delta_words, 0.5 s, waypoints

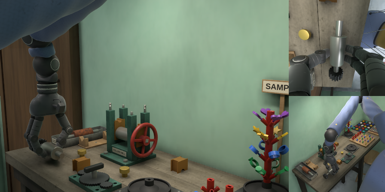R -297 311 945, -1 100 1, -74 0 -67, 33, tips 0 -27 175, 15 28 177, -15 28 178. Camera 1172, 0 15 99, 100 1 0

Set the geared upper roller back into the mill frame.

R right 10 up 90 ccw 1 close 15t500531487i500474491m500473490
